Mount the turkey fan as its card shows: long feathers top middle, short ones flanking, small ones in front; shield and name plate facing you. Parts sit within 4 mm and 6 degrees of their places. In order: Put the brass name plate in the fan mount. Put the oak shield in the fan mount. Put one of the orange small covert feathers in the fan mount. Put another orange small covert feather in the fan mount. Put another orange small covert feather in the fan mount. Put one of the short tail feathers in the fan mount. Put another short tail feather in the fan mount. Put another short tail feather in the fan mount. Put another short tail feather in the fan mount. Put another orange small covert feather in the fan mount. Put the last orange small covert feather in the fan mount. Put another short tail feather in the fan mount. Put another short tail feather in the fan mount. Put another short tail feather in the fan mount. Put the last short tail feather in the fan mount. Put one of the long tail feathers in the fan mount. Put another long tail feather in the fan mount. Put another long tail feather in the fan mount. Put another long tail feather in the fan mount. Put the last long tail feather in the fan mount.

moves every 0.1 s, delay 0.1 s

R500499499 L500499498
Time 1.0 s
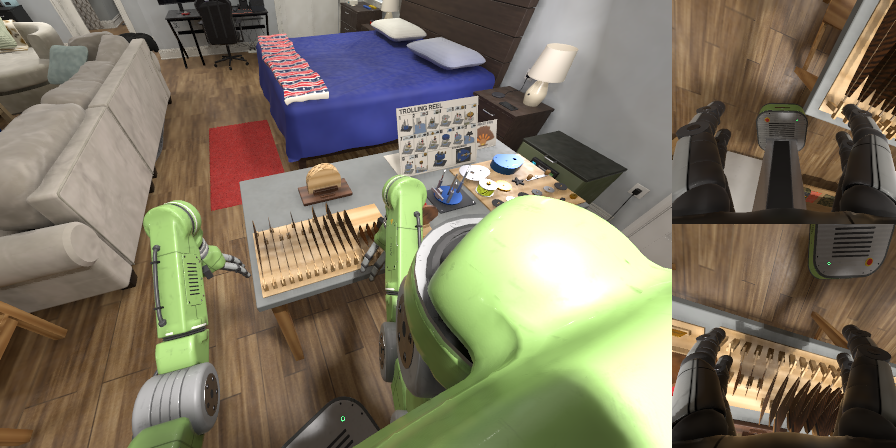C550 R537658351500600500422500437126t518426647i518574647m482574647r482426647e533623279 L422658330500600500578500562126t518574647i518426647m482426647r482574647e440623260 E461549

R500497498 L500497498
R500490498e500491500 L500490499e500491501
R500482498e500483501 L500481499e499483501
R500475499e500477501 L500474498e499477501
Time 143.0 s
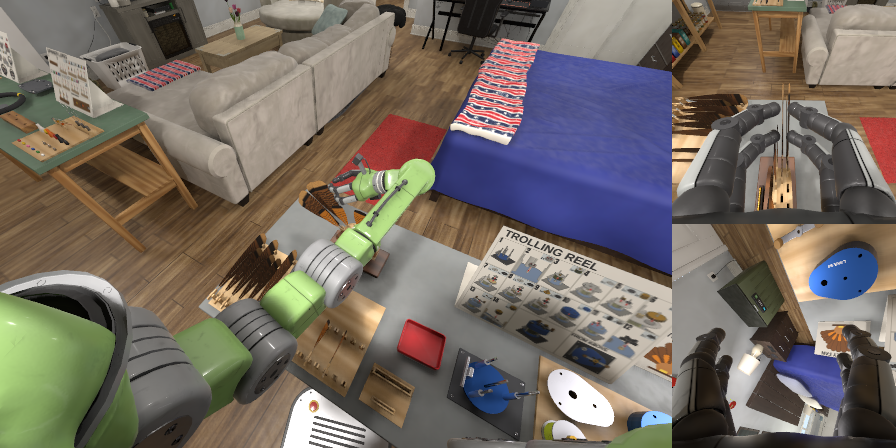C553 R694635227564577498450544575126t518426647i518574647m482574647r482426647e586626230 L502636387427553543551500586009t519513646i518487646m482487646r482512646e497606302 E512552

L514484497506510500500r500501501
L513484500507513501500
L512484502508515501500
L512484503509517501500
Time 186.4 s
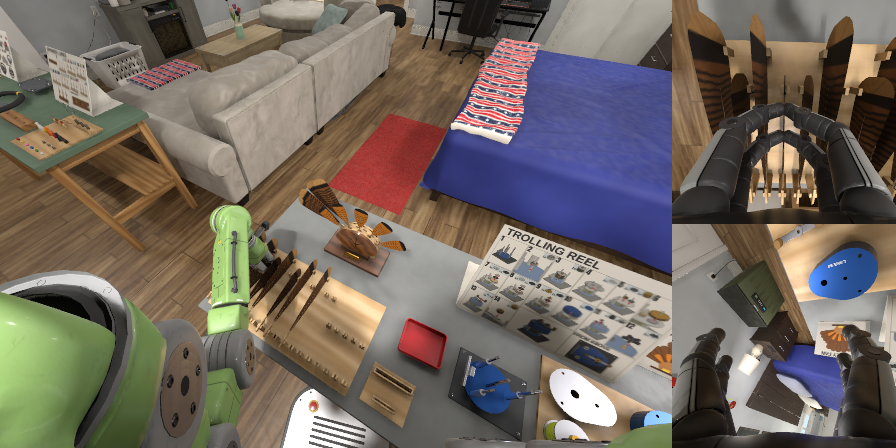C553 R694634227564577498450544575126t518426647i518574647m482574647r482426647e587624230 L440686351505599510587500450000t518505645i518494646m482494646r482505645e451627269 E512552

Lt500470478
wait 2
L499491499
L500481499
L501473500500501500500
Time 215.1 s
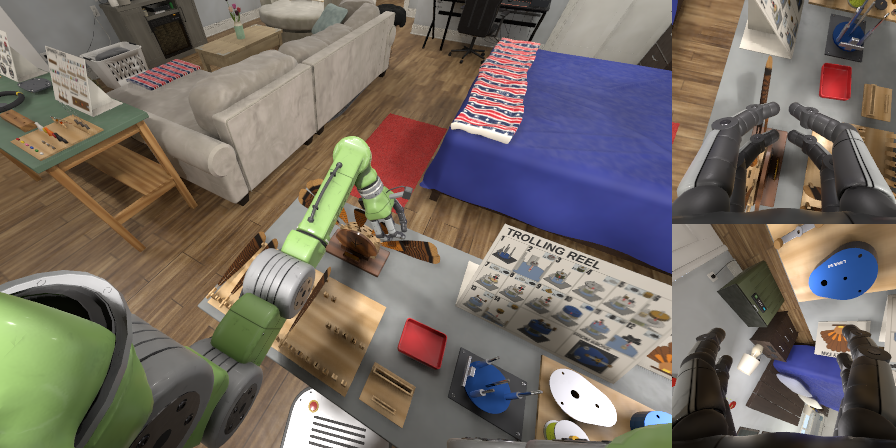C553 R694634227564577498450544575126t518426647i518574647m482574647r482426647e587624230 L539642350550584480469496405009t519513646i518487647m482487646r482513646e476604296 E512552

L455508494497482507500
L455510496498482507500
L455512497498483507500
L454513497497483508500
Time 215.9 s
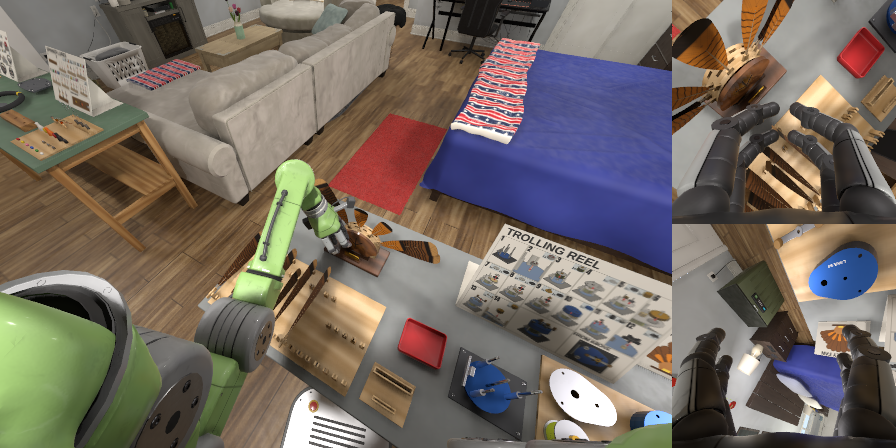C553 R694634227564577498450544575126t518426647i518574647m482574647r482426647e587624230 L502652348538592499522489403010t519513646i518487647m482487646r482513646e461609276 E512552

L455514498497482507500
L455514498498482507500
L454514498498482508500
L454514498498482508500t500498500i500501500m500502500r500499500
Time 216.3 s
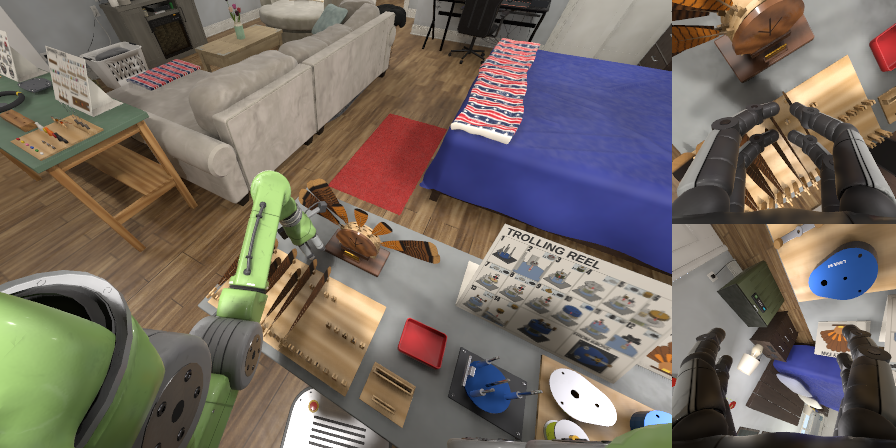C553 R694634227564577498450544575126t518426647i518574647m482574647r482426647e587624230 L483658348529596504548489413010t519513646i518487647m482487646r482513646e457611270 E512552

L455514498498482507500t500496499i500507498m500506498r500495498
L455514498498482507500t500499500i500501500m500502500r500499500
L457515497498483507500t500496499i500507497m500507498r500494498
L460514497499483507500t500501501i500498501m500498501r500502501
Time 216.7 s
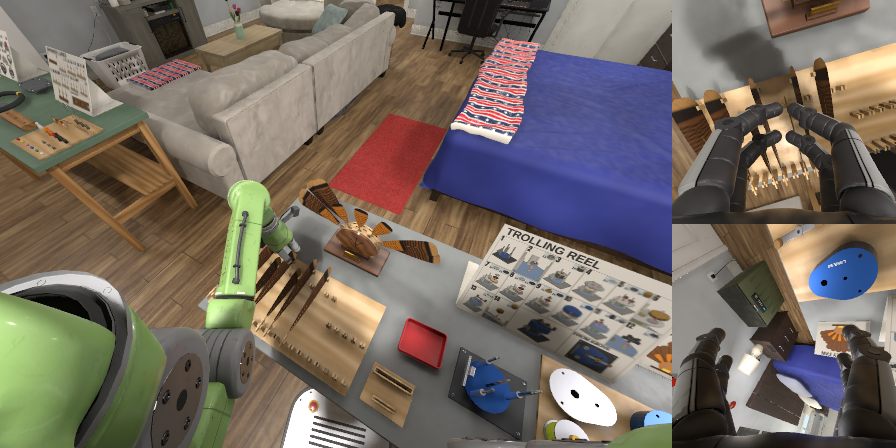C553 R694634227564577498450544575126t518426647i518574647m482574647r482426647e587624230 L463664347518598507570493429005t519511646i518490646m482490646r482510645e455613267 E512552

L465514498499485506500m500498501
L470514498499488505500
L475515497500490504500
L481517496500492504500
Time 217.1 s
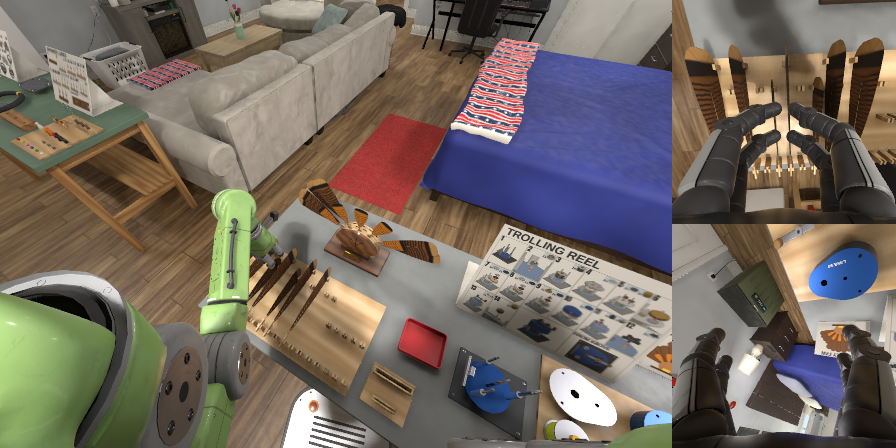C553 R694634227564577498450544575126t518426647i518574647m482574647r482426647e587624230 L449670346509599508584497445006t519511647i518489647m482489646r482511646e453615266 E512552

L488518497500495503500
L495519499
L499517501
L501513501
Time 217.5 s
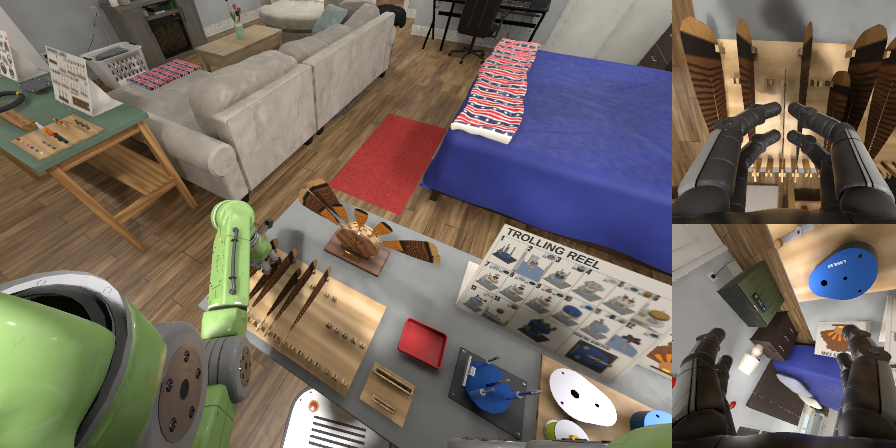C553 R694634227564577498450544575126t518426647i518574647m482574647r482426647e587624230 L445678346505600508587500450007t519511647i518489647m482489647r482512646e453618265 E512552

L501507500
hold
L499500499
hold
hold
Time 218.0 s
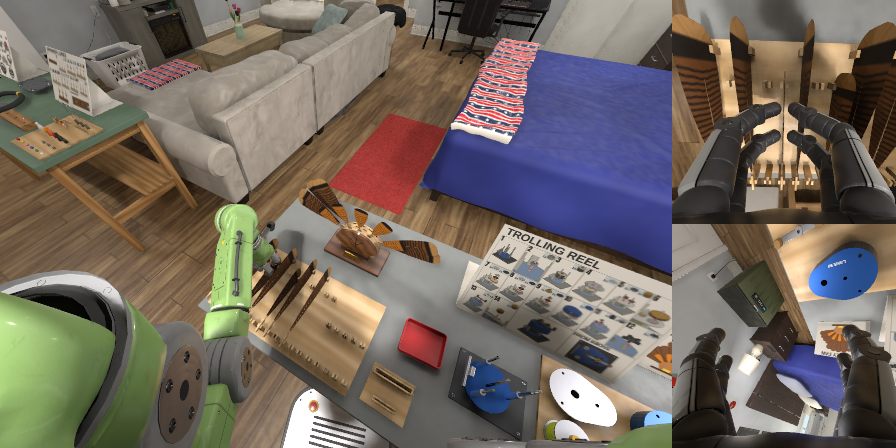C553 R694634227564577498450544575126t518426647i518574647m482574647r482426647e587624230 L446680346505600508587500450007t519511647i518489647m482489647r482512646e453619265 E512552

hold
hold
L499500500
hold
hold
L499500499
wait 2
L500503500
L500506501501501499500
L500507502
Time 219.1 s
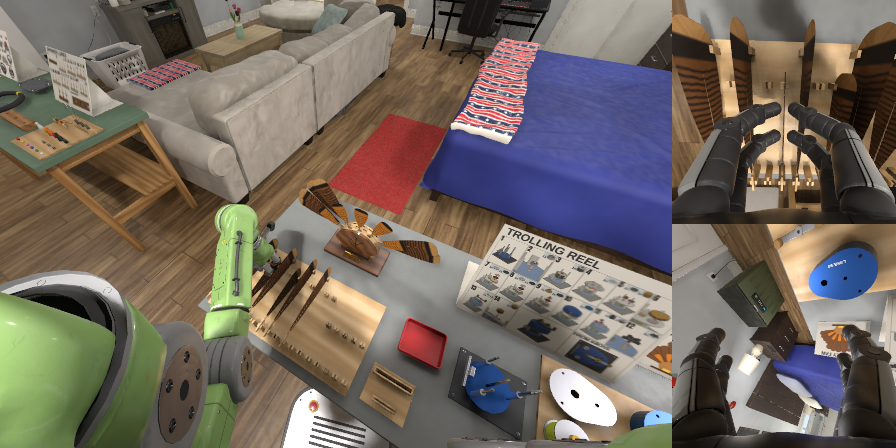C553 R694634227564577498450544575126t518426647i518574647m482574647r482426647e587624230 L446681346505600508587500450007t519511647i518489647m482489647r482512646e453620265 E512552

L500507501
L500507500
L499505500
L499503500
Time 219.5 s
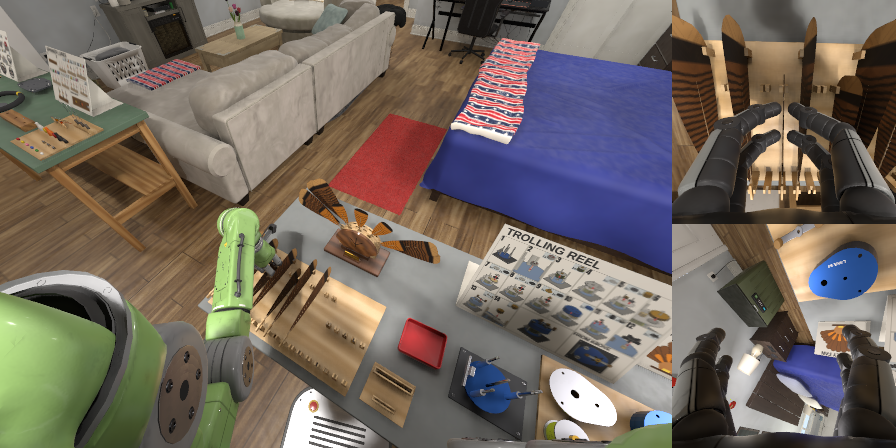C553 R694634227564577498450544575126t518426647i518574647m482574647r482426647e587624230 L446684347506599509586500450007t519511647i518489647m482489647r482512646e453621265 E512552

hold
L499500499
Lt500497500i500503500m500503500r500498501
Lt500495500i500505500m500505500r500496501
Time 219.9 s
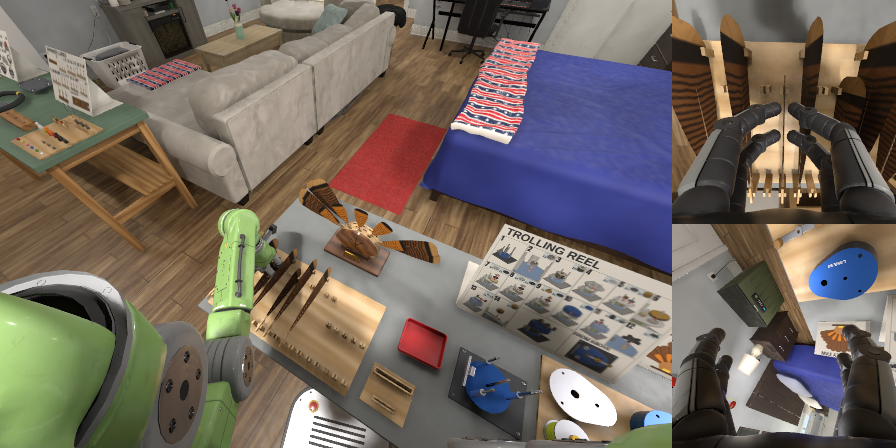C553 R694634227564577498450544575126t518426647i518574647m482574647r482426647e587624230 L446685347506599509586500450007t519511647i518489647m482489647r482512646e453621265 E512552

L499500499t500495500i500505500
Lt500495500i500505500m500505500r500494500
Lt500493496i500510495m500509495r500490495
Lt500480488i500528482m500528483r500472483
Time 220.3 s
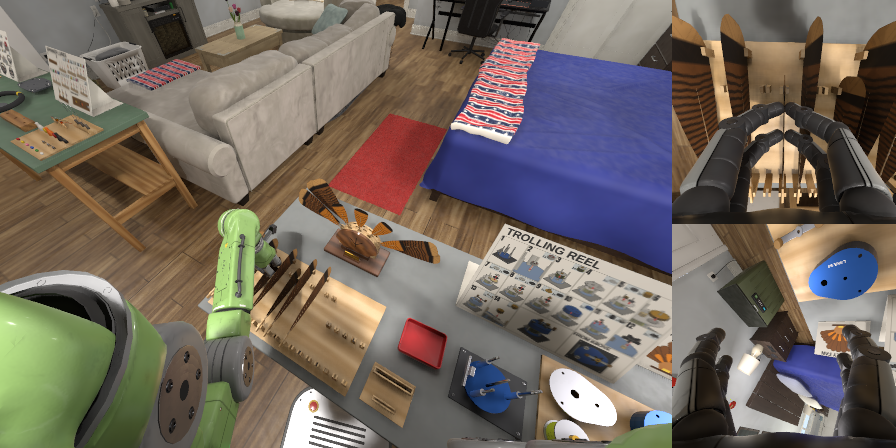C553 R694634227564577498450544575126t518426647i518574647m482574647r482426647e587624230 L446685347506599509586500450000t519507647i518492648m482493647r482508647e453621265 E512552

Lt500470479i500542466m500541467r500459467
Lt500468476i500544462m500543463r500457463
Lt500469477m500542464r500458464
Li500543463m500542465r500458465
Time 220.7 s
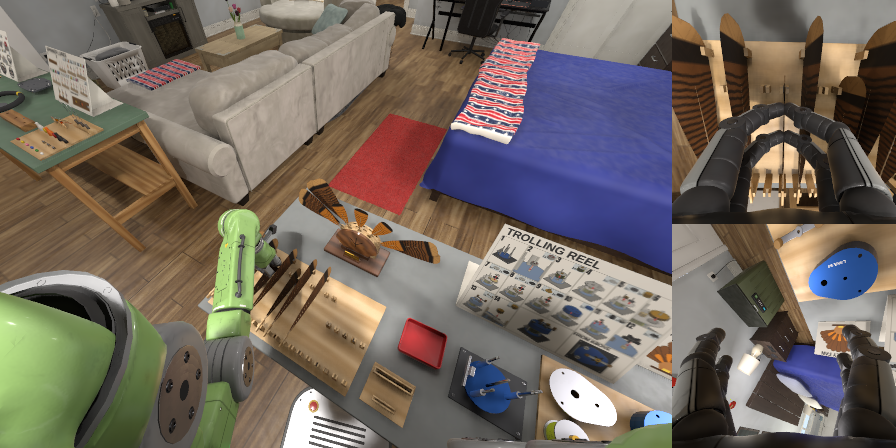C553 R694634227564577498450544575126t518426647i518574647m482574647r482426647e587624230 L446685347506599509586500450000t519505645i518494646m482495645r482506645e453621265 E512552

Lr500459466
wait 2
L499491499
L500480500
L501470501500501499500
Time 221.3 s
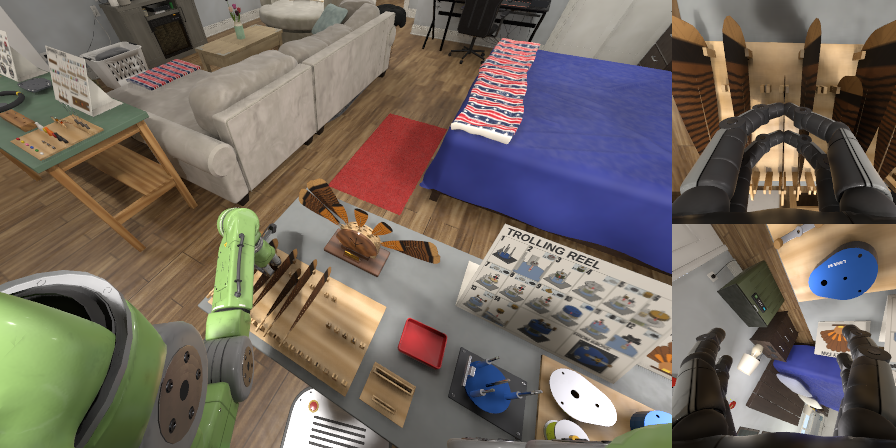C553 R694634227564577498450544575126t518426647i518574647m482574647r482426647e588624230 L446683347506599509586500450000t519505645i518494646m482495645r482506645e453621265 E512552

L505465502500503499500
L513463500501505497500
L522465498501507496500
L532466495501510495500
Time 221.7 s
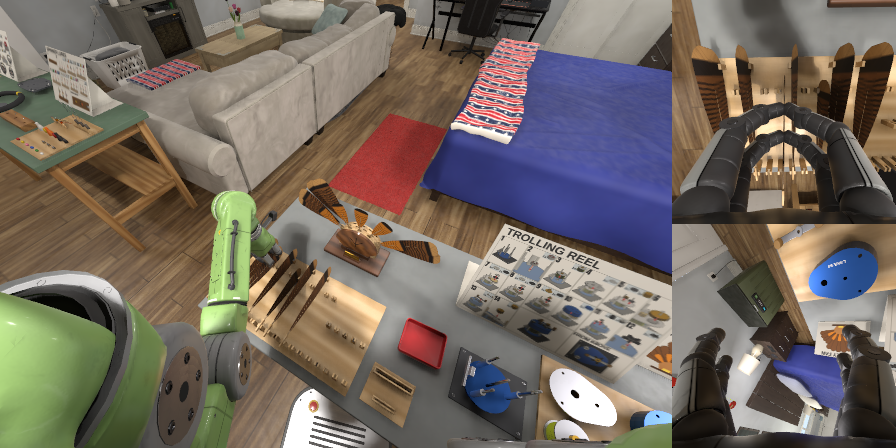C553 R694634227564577498450544575126t518426647i518574647m482574647r482426647e587624230 L451668348509599510584498445000t519505645i518494646m482495645r482506645e453615265 E512552

L539468492501512494500
L544471491500514493500
L547473490500515493500
L548476489501515493500
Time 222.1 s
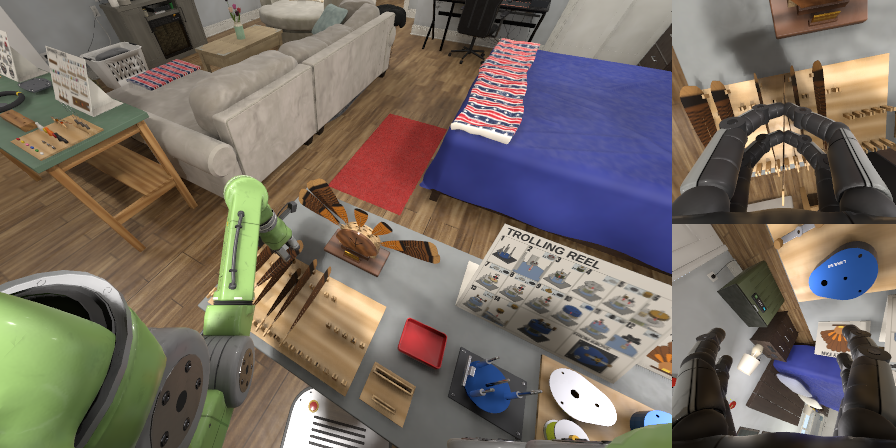C553 R694634227564577498450544575126t518426647i518574647m482574647r482426647e587624230 L468655345518598510572493431000t519505645i518494646m482495645r482506645e455614264 E512552

L549480487502515493500
L549483483503516492500
L548484479503517491500
L547484476503518491500
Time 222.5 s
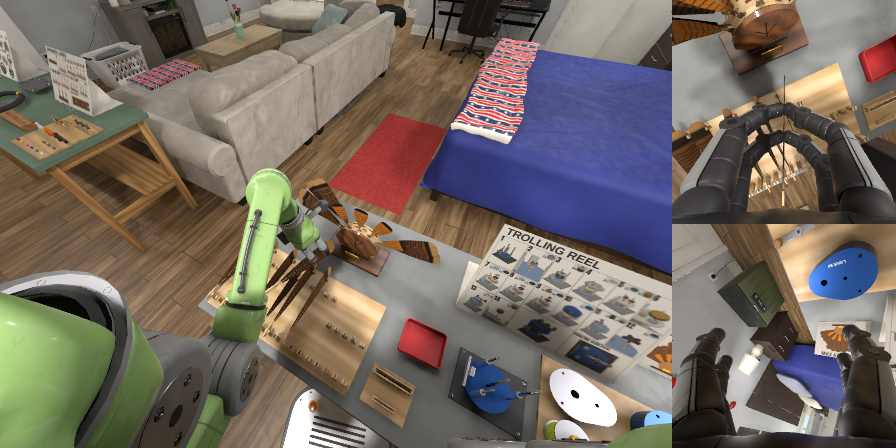C553 R694634227564577498450544575126t518426647i518574647m482574647r482426647e587624230 L489647339529595508554491416000t519505645i518494646m482495645r482506645e457614263 E512552

L546483475504518491500
L544483476503518491500
L543481477503518491500
L544479479503518492500
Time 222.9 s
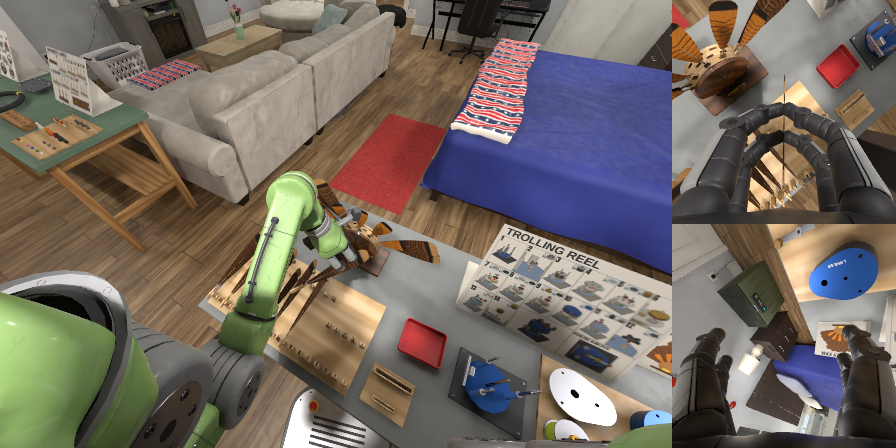C553 R694634227564577498450544575126t518426647i518574647m482574647r482426647e587624230 L509639329542591504529491405000t519505645i518494646m482495645r482506645e458614261 E512552

L545478481502519492500
L545478483502519492500
L545479484502519493500
L546480487501519493500t499470479i500544462r500459467
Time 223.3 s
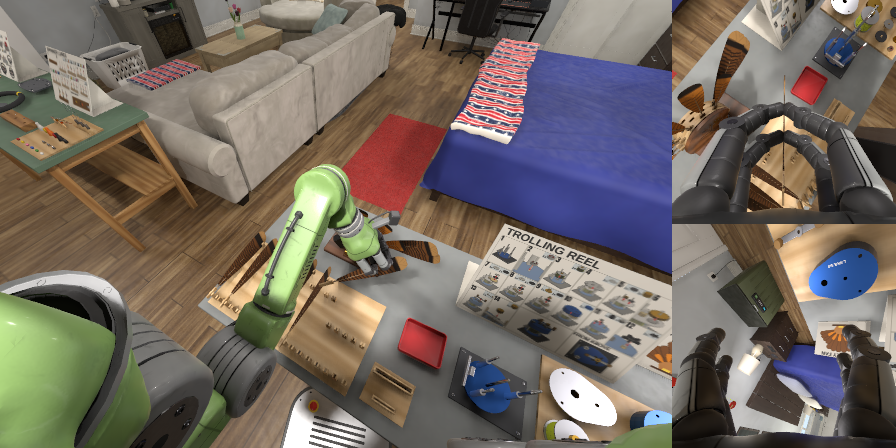C553 R694634227564577498450544575126t518426647i518574647m482574647r482426647e587624230 L529630321550586495502493400000t519505645i518494646m482495645r482506645e462613265 E512552

L547481489501519493500
L549484492501519493500
L549488495501518493500
L546491498501516493500
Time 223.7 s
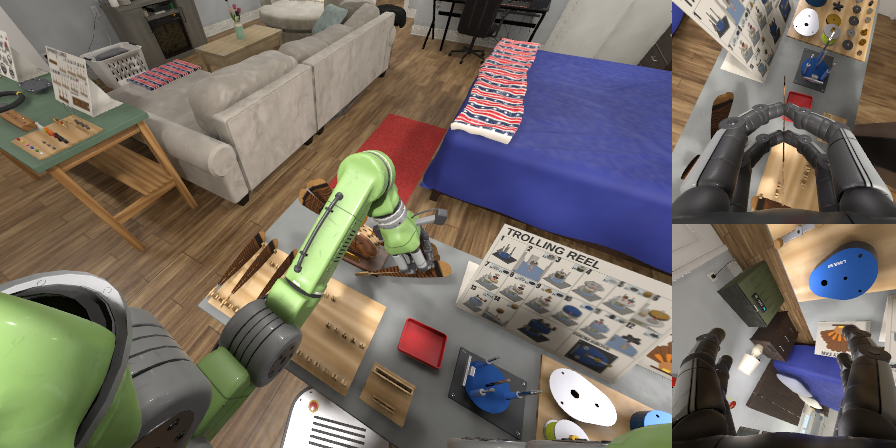C553 R694634227564577498450544575126t518426647i518574647m482574647r482426647e587624230 L550623317554582481474495404000t518505645i518494646m482495645r482506645e471608274 E512552

L541493499501514494500
L534495499500512494500
L527496499500509495500
L520497499501506496500
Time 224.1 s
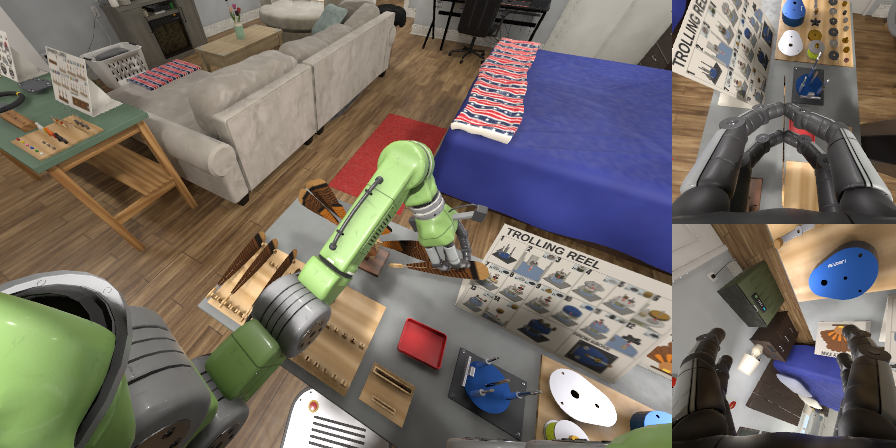C553 R694634227564577498450544575126t518426647i518574647m482574647r482426647e587624230 L566621316555578470455498411000t518505645i518494646m482495645r482506645e482604282 E512552

L514498500501504497500
L507499500
L501499499500501499500
hold
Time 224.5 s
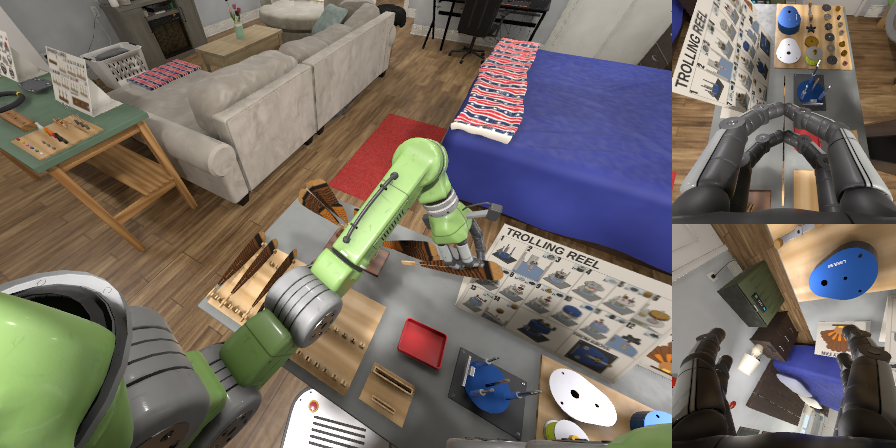C553 R694634227564577498450544575126t518426647i518574647m482574647r482426647e587624230 L572620316556577468450500413000t518505645i518494646m482495645r482506645e487603285 E512552

hold
L500501510500500499500
L501502521500501498500
L501503532501501497500
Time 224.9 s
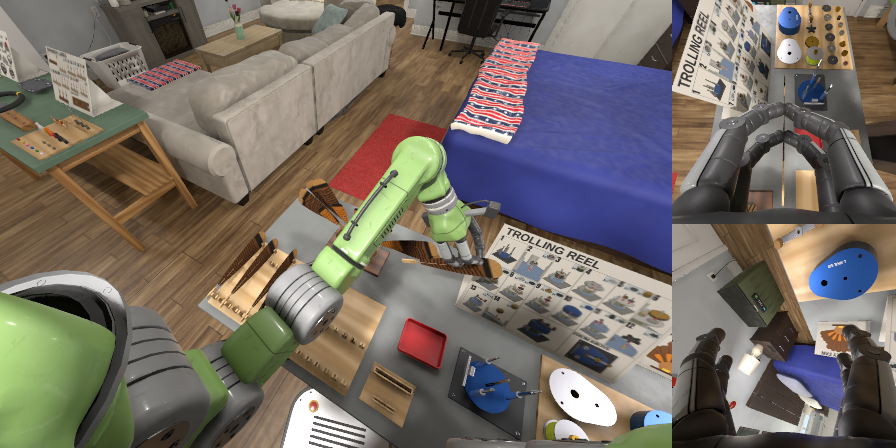C553 R694634227564577498450544575126t518426647i518574647m482574647r482426647e587624230 L572620319556576467449500414000t518505645i518494646m482495645r482506645e488603287 E512552

L501504540501501496500
L501506547500501496500
L499508549500500496500
L495512545500500496500
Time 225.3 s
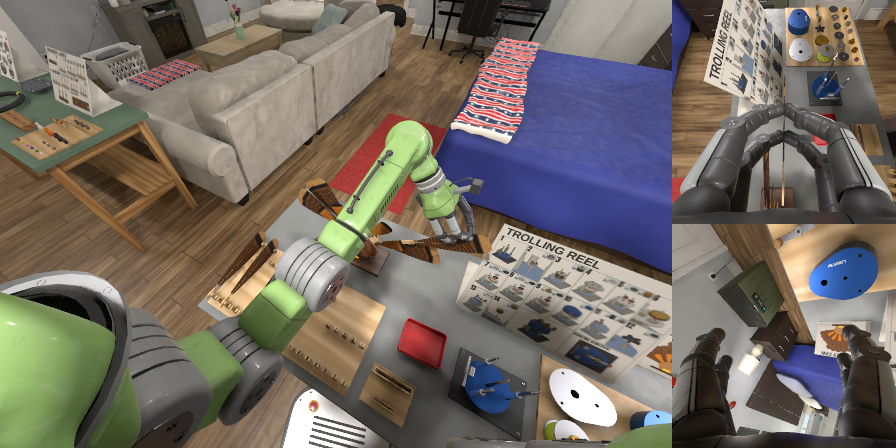C553 R694634227564577498450544575126t518426647i518574647m482574647r482426647e587624230 L573623337559573465447502415000t518505645i518494646m482495645r482506645e490599297 E512552

L490515538499499496500
L486518528499499496500
L484520519498498497500
L484520512498498498500
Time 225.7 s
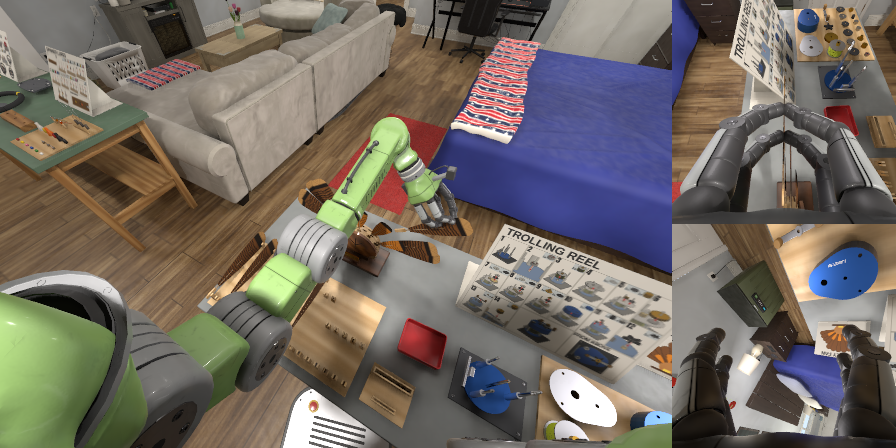C553 R694634227564577498450544575126t518426647i518574647m482574647r482426647e587624229 L569630351563569464448503415000t518505645i518494646m482495645r482506645e490596308 E512552

L485518508499499498500
L486515505499499499500
L488512503
L489510502
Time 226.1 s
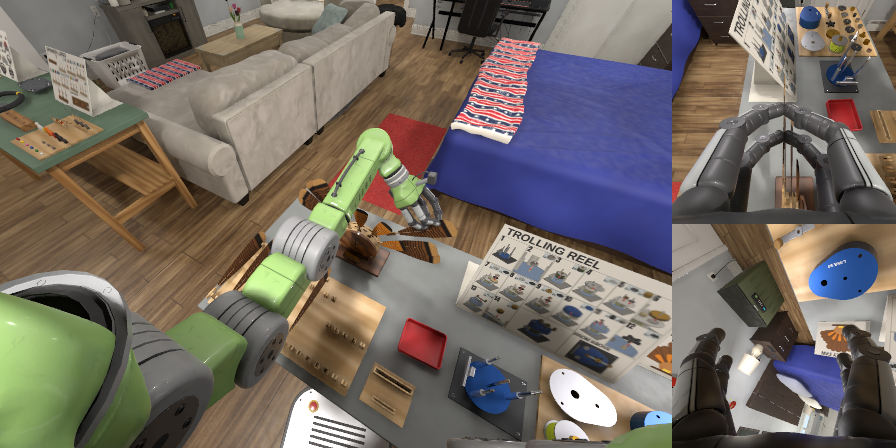C553 R694634227564577498450544575126t518426647i518574647m482574647r482426647e587624230 L564637355565567463449502414000t518505645i518494646m482495645r482506645e487599310 E512552

L490508502t500470478i500544461r500459468
L491506502499500500500
L493505502
L494504502
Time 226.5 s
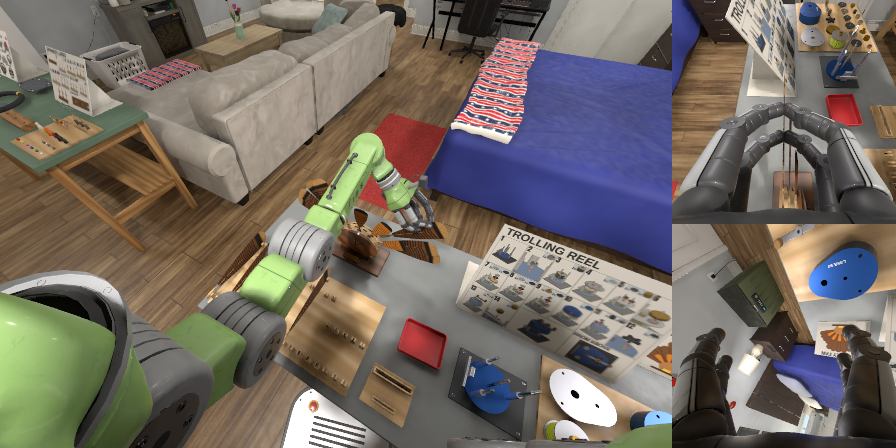C553 R694634227564577498450544575126t518426647i518574647m482574647r482426647e587624230 L560641357565566463449501414000t518505645i518494646m482495645r482506645e485601311 E512552

L495503502
L496501501
hold
hold
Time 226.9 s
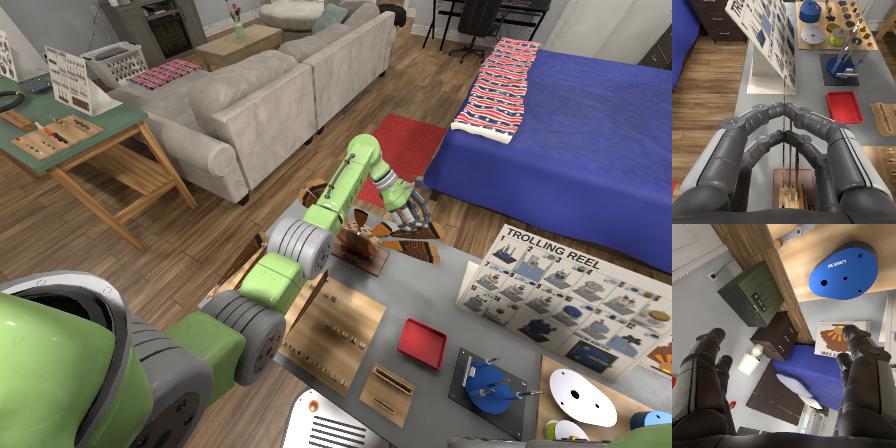C553 R694634227564577498450544575126t518426647i518574647m482574647r482426647e587624230 L559642358565566462449501414000t518505645i518494646m482495645r482506645e484601312 E512552

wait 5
L498499498501501499500
L497500498
L496502499
L495503501
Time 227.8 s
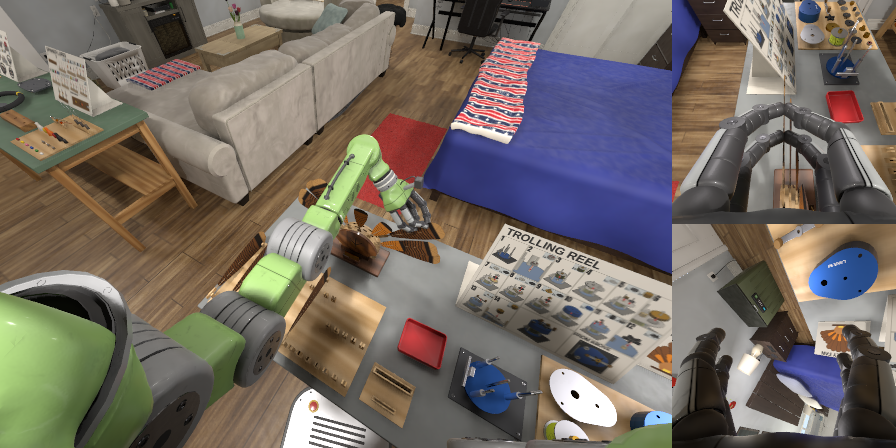C553 R694634227564577498450544575126t518426647i518574647m482574647r482426647e587624230 L559642357565566463449502414000t518505645i518494646m482495645r482506645e484602311 E512552

L494504502
L493504502
L494504501
hold
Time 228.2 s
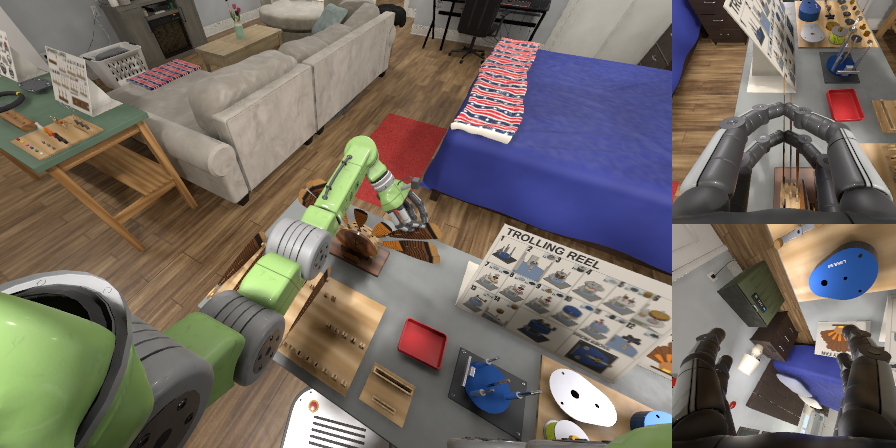C553 R694634227564577498450544575126t518426647i518574647m482574647r482426647e587624230 L558643358565566463449502414000t519505645i518494646m482495645r482506645e483602312 E512552

Lt500470479i500545460r499460469
hold
L496503501
L497502499
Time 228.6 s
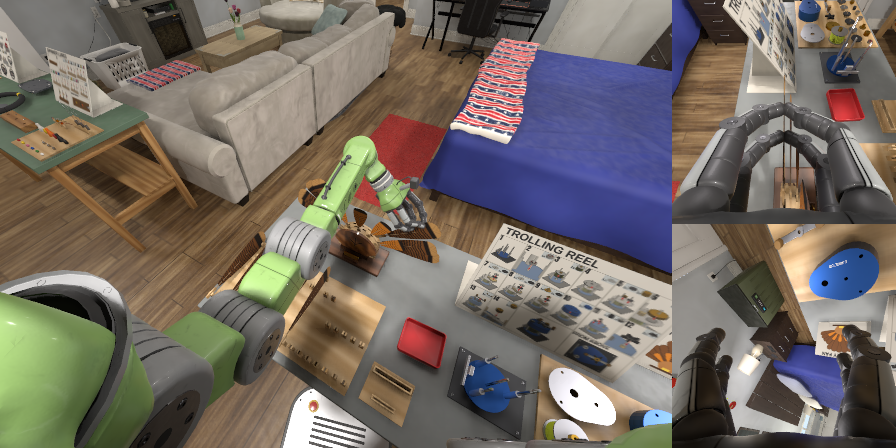C553 R694634227564577498450544575126t518426647i518574647m482574647r482426647e586625231 L557644359565566463449502414000t519505645i518494646m482495645r482506645e483602313 E512552

L499500498
L501498497
L502496497
L503495496
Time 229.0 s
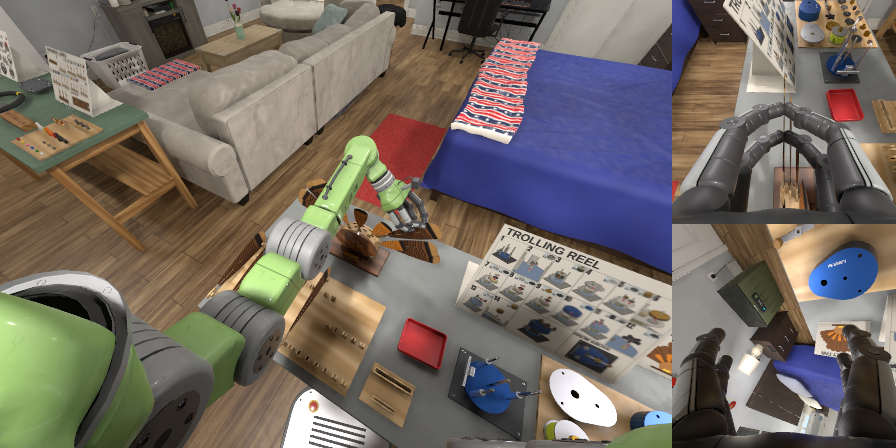C553 R694634227564577498450544575126t518426647i518574647m482574647r482426647e587624230 L558643358565566462449502414000t519505645i518494646m482495645r482506645e483602312 E512552

L502495496
hold
hold
hold
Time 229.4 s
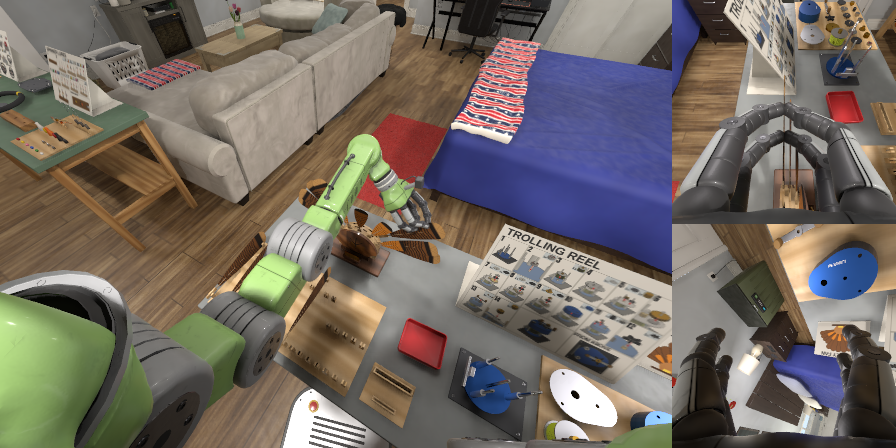C553 R694634227564577498450544575126t518426647i518574647m482574647r482426647e587624230 L559642357565566463449502414000t519505645i518494646m482495645r482506645e484601311 E512552

hold
hold
L498501500499500500500
L497502500
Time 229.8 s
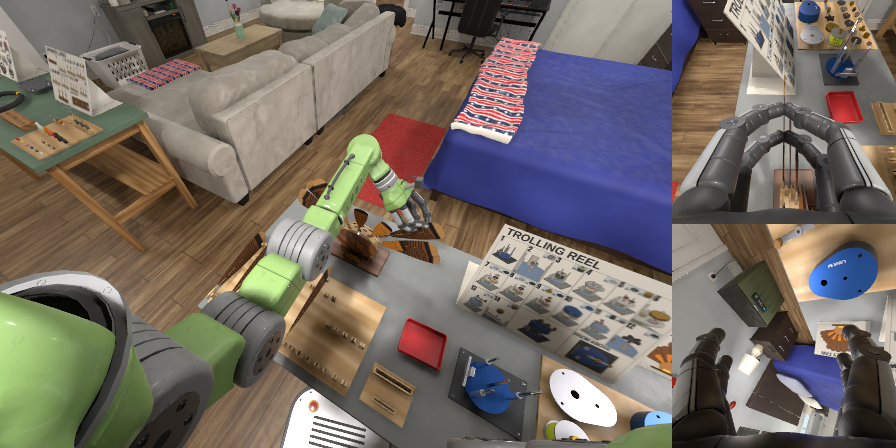C553 R694634227564577498450544575126t518426647i518574647m482574647r482426647e587624230 L559642357565566462449502414000t519505645i518494646m482495645r482506645e484601311 E512552

L496502501
L495502501500499500500
L494504502
L493505502
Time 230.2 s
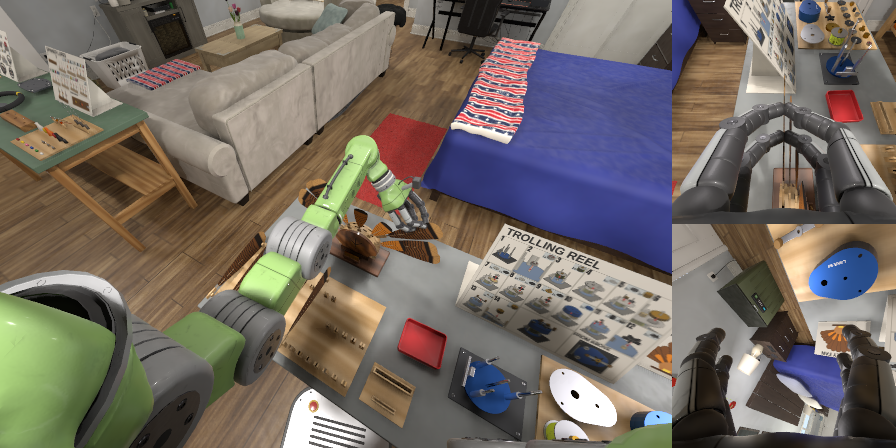C553 R694634227564577498450544575126t518426647i518574647m482574647r482426647e587624230 L558644358565566462449501414000t519505645i518494646m482495645r482506645e483601312 E512552

L495503501
hold
hold
hold
L496502500
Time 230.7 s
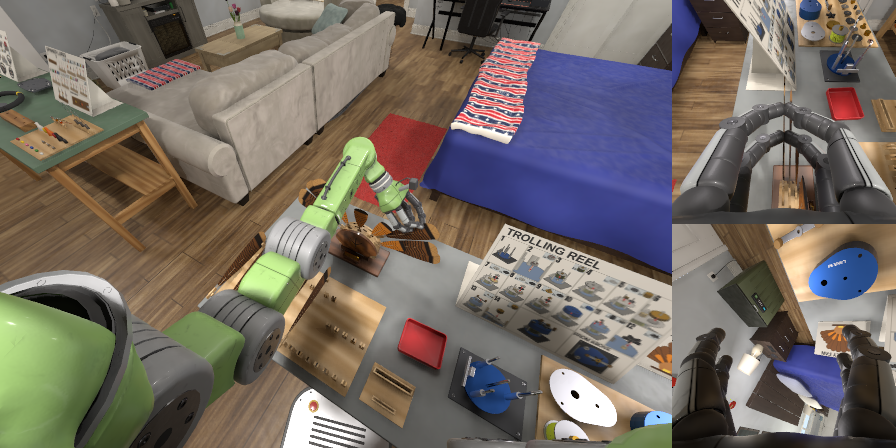C553 R694634227564577498450544575126t518426647i518574647m482574647r482426647e587624230 L557645359565566462449501414000t519505645i518494646m482495645r482506645e483602312 E512552

L493505502
L491506503
L492506503
L493506502
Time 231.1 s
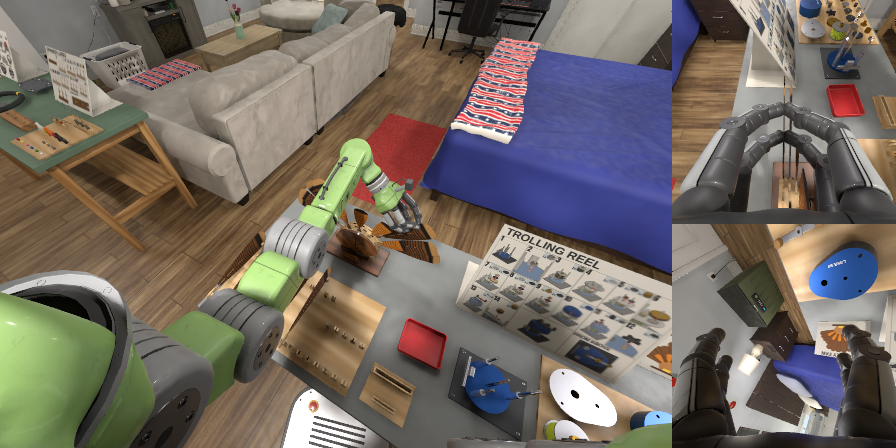C553 R694634227564577498450544575126t518426647i518574647m482574647r482426647e587624230 L554647360565566462449501414000t519505645i518494646m482495645r482506645e482602313 E512552

L494504501i500545459r499460470
L496502500
hold
hold
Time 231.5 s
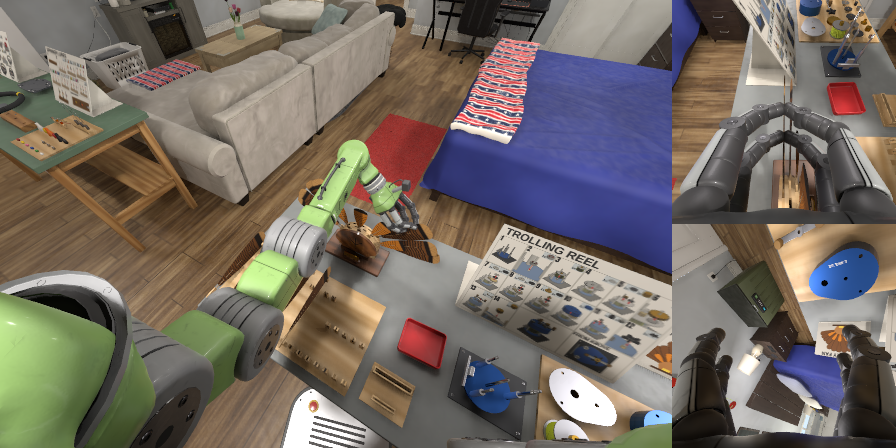C553 R694634227564577498450543575126t518426647i518574647m482574647r482426647e587624230 L553648361565566462449501414000t519505645i518494646m482495645r482506645e481603314 E512552

hold
L497501500t500484491i500527483m500524486r500477488
L499500498t500501500i500501500m500501500r500499500
L499499498i500499500m500499500r500501500
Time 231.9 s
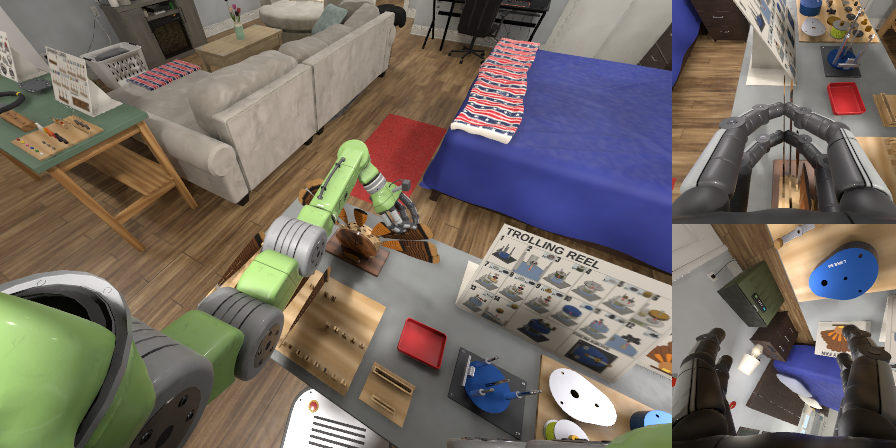C553 R694634227564577498450544575126t518426647i518574647m482574647r482426647e587624230 L553648361565566462449501414000t519506645i518494646m482495645r482506646e481603314 E512552

L497498500t500501500i500499500m500499500
L493493502t500501499i500499499m500499499r500501499
L490488504t500502499i500498499m500498499r500502499
L487485504500499500500t500503499i500497499m500497499r500503499
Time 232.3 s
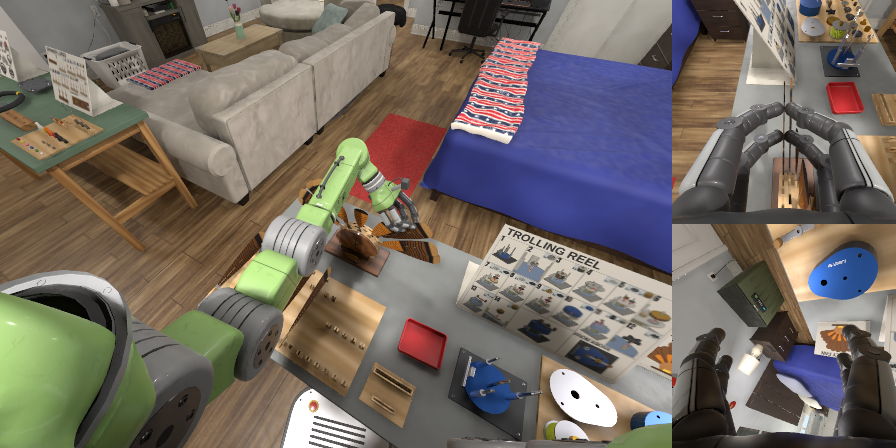C553 R694634227564577498450544575126t518426647i518574647m482574647r482426647e587624230 L552646361565566462449501414001t519508645i518492646m482492646r482509646e481602313 E512552

L486484502499498501500t500502500
L488489496498495502500t500502501i500497501m500497501r500502501
L491494490498491503500t500502501r500502501
L490496485497487505500t500502501i500498501m500498501r500502501
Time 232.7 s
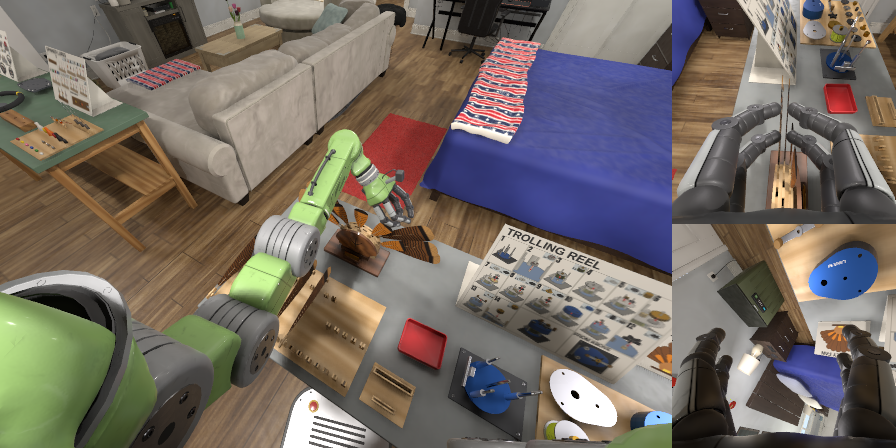C553 R694634227564577498450544575126t518426647i518574647m482574647r482426647e587624229 L547641361566567465455498411007t519511645i518488646m482489645r482512646e478601312 E512552

L488494484496485506500m500498501
L485494484495483506500
L483495486495483506500
L482499489495483506500
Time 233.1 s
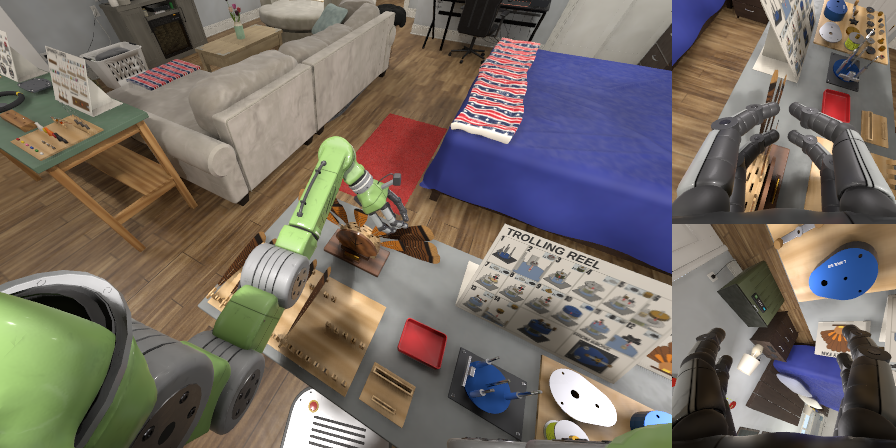C553 R694634227564577498450544575126t518426647i518574647m482574647r482426647e587624230 L542640356567571477478490403010t519513646i518487646m482487646r482513646e473606300 E512552

L481502491496483506500t500501500
L479504492496483506500
L479505492495483506500
L479507492495483506500
